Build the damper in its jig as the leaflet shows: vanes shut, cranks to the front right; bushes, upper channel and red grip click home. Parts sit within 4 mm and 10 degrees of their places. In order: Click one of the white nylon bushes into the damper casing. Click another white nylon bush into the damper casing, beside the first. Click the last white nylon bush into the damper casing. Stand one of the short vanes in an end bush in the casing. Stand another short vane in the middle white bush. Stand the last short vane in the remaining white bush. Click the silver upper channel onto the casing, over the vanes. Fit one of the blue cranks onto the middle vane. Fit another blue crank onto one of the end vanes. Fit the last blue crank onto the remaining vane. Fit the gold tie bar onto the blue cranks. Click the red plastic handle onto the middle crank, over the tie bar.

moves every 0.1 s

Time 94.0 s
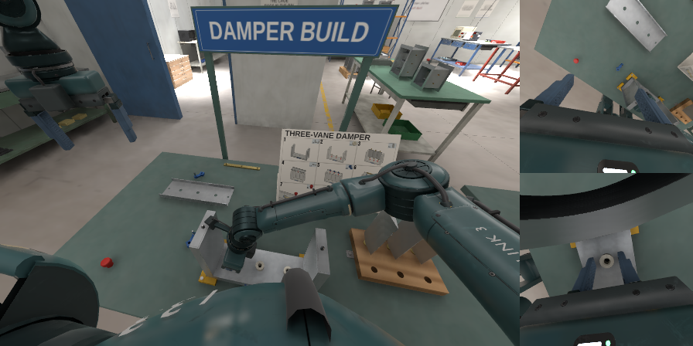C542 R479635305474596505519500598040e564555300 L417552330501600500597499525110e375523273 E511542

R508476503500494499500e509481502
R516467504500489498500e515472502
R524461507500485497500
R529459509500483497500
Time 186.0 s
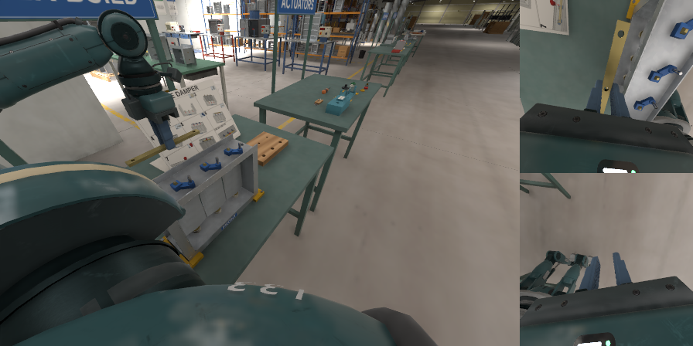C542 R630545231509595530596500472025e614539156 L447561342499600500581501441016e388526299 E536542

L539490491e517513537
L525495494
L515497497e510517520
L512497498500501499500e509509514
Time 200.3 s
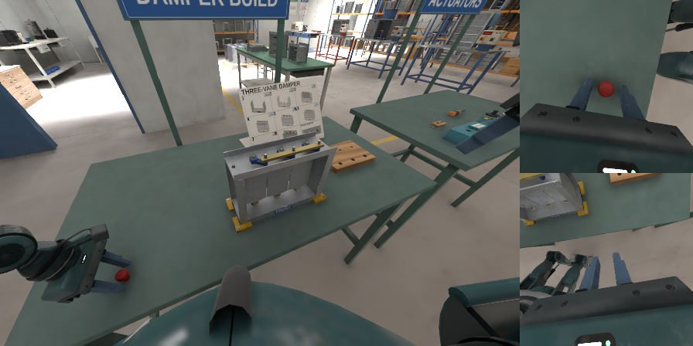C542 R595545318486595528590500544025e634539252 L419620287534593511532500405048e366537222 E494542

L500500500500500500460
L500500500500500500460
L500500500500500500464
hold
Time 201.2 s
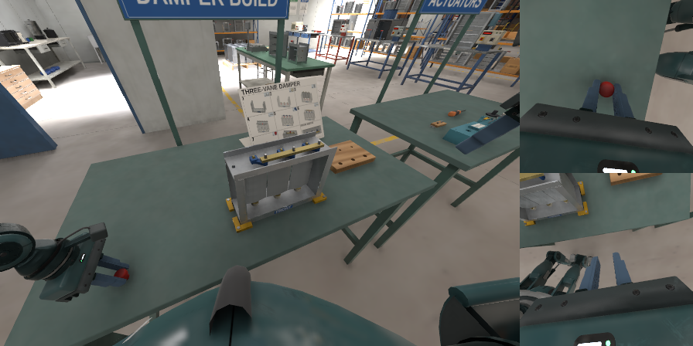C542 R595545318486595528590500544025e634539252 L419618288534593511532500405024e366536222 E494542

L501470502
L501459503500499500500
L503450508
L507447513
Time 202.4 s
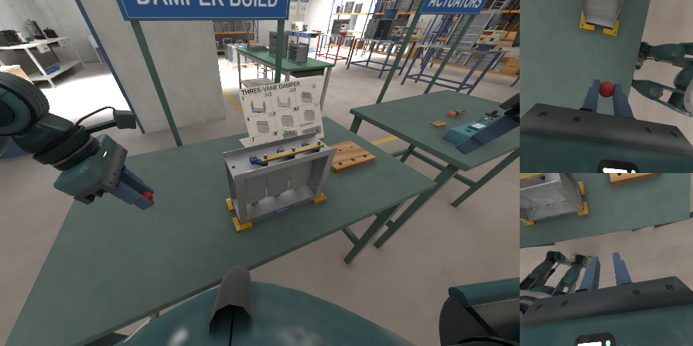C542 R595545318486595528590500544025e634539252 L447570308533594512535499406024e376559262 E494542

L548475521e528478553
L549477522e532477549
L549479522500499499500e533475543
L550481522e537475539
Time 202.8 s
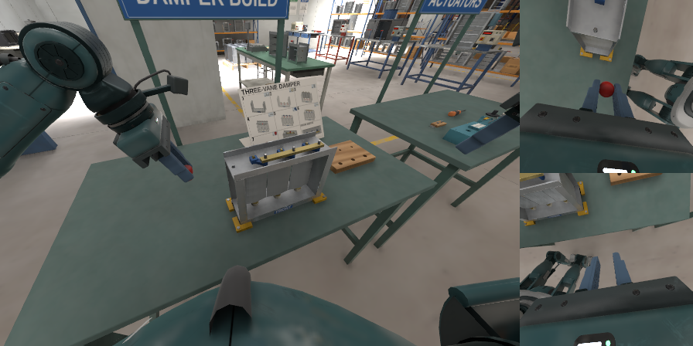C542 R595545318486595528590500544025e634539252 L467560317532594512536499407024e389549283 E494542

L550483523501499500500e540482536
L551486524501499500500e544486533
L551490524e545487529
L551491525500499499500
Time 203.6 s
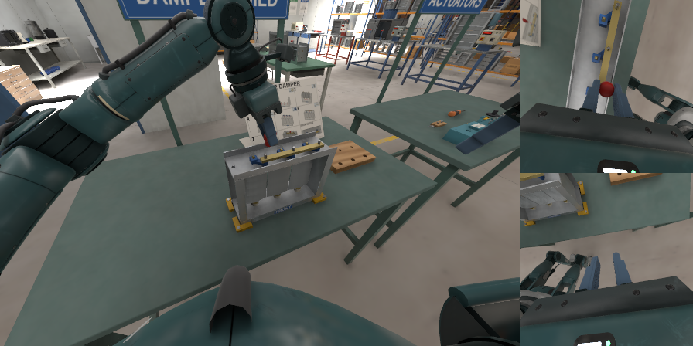C542 R595545318486595528590500544025e634539252 L510553338531594513538500408024e428536304 E494542

L545503524501499499500
L538506521
L524509514
L512512507
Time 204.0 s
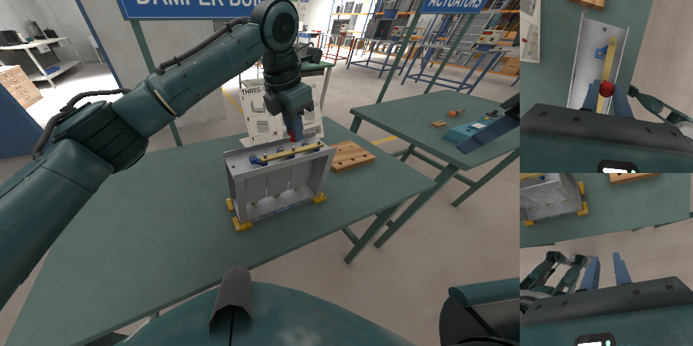C542 R595545318486595528590500544025e634539252 L524556345532594514539500408024e445534306 E494542

L503510503
hold
hold
hold
L500503500
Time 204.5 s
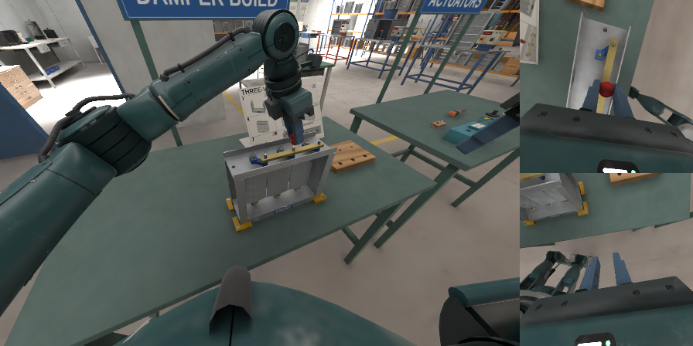C542 R595545318486595528590500544025e634539252 L525558346532594514539500408024e445536306 E494542

L500507500
L500510501
L499512501
L499511501
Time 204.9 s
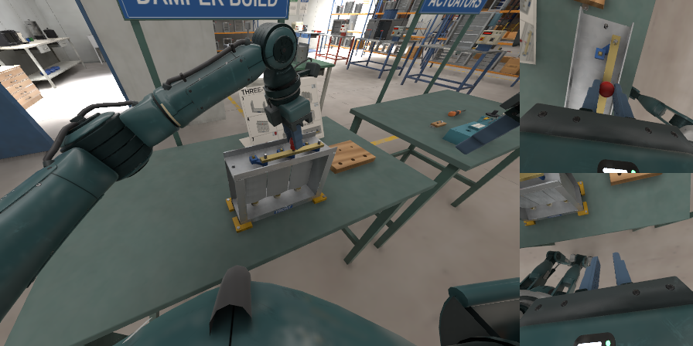C542 R595545318486595528590500544025e634539252 L524562346532594514539500408024e445538306 E494542

L500509500
L500505500
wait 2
L500506501
L501509501
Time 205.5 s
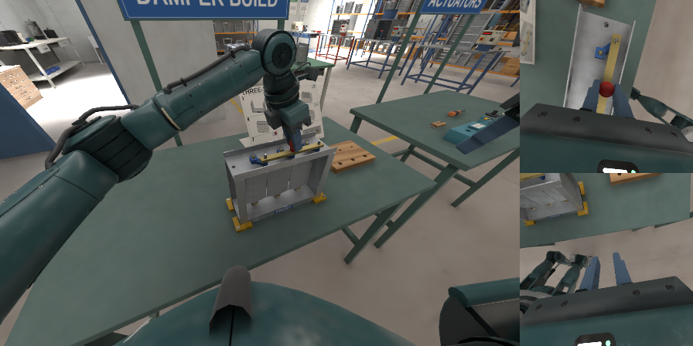C542 R595545318486595528590500544025e634539252 L525564346533593514539500408024e444539306 E494542

L501513501
L501516501
L501516501
L501516501
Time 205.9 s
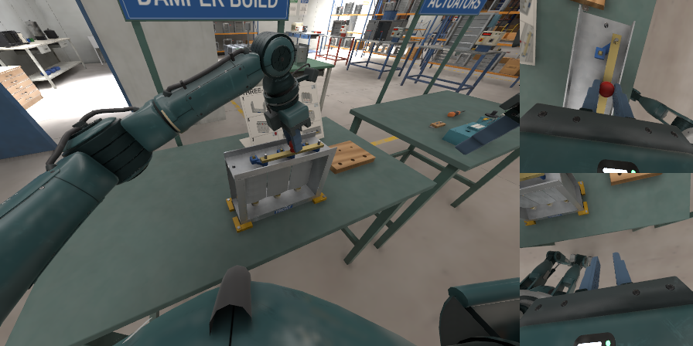C542 R595545318486595528590500544025e634539252 L525564346534593515539501408024e444540307 E494542

hold
hold
L500511501
L500507501e501497500
L500502500
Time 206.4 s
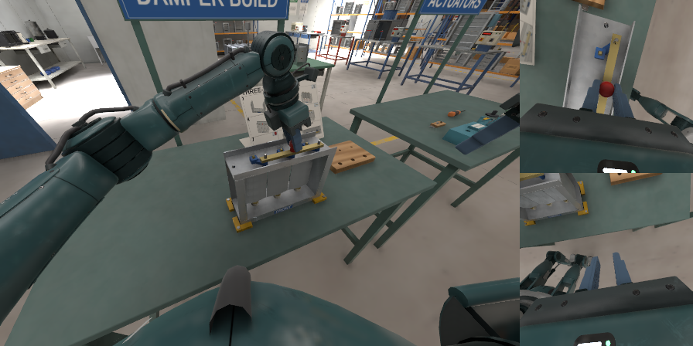C542 R595545318486595528590500544025e634539252 L525564346533593514539500408024e444539306 E494542

L499499500
L499498500
hold
L500498499
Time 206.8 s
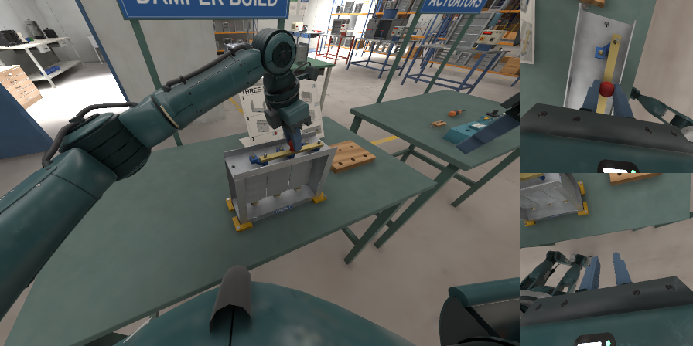C542 R595545318486595528590500544025e634539252 L524563346532594514539500408024e444538306 E494542

hold
hold
L500500500500500500518
hold
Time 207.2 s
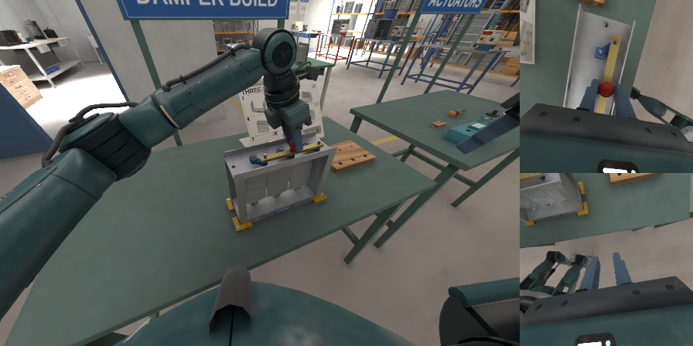C542 R595545318486595528590500544025e634539252 L525563346533594514539500408034e444538306 E494542

L500501500
hold
hold
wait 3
L500494500
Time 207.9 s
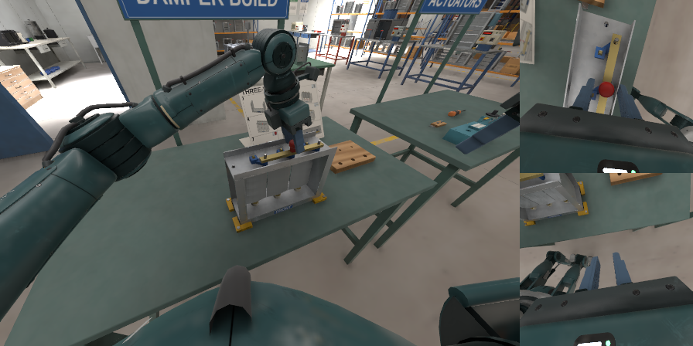C542 R595545318486595528590500544025e634539252 L525564346532594514539500408042e444538306 E494542

L499486500
L495474499
L489466498
L479461497
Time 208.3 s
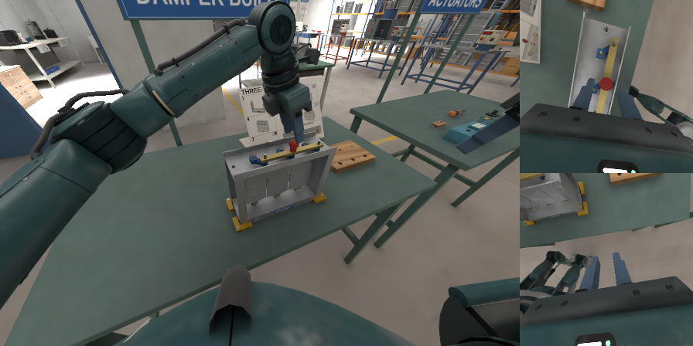C542 R595545318486595528590500544025e634539252 L522554345532594514539500408042e444533306 E494542

L469460496
L460466493
L454475491
L450488489e455494492
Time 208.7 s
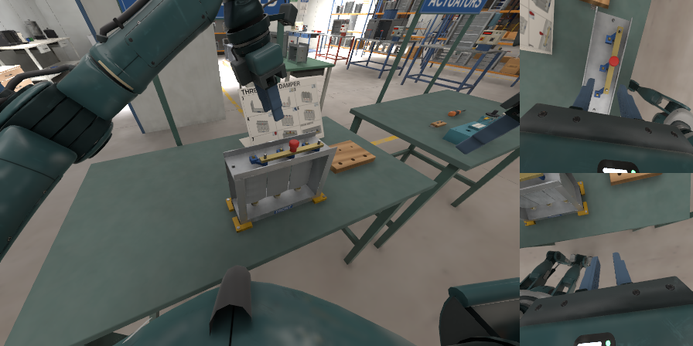C542 R595545318486595528590500544025e634539252 L507540343532594514539500408042e433528304 E494542

L449500487e449496488
L453509486
L460513487
L473513491
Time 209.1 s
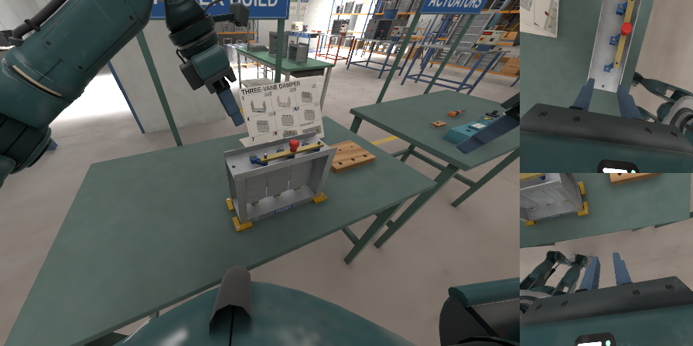C542 R595545318486595528590500544025e634539252 L487542337532594514539500408042e413530299 E494542

L484511495
L494506498
hold
L500500500
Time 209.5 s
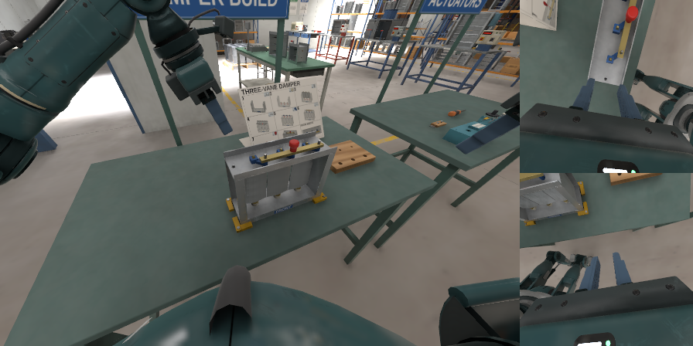C542 R595545318486595528590500544025e634539252 L483545336532594514539500408042e409533297 E494542

hold
hold
hold
hold
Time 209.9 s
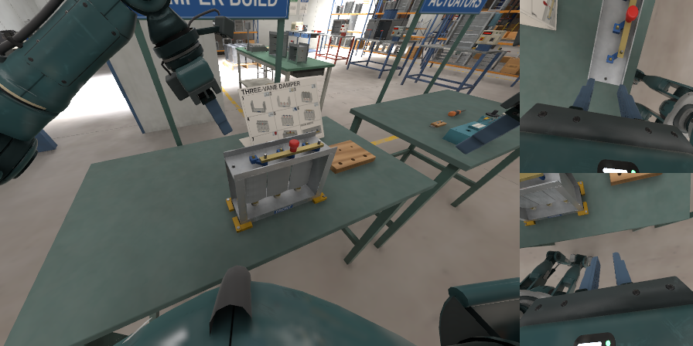C542 R595545318486595528590500544025e634539252 L483545336532594514539500408042e409533297 E494542

hold
hold
hold
hold
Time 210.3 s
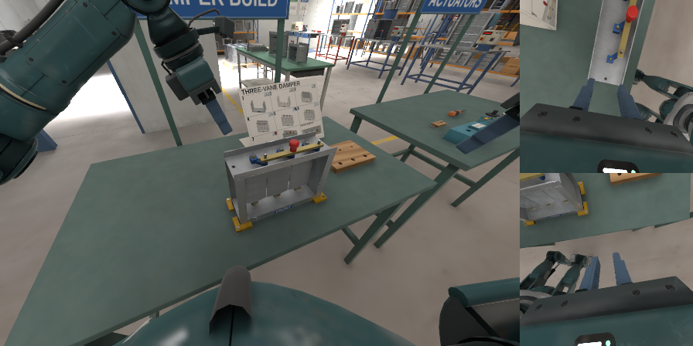C542 R595545318486595528590500544025e634539252 L483545336532594514539500408042e409533297 E494542

done
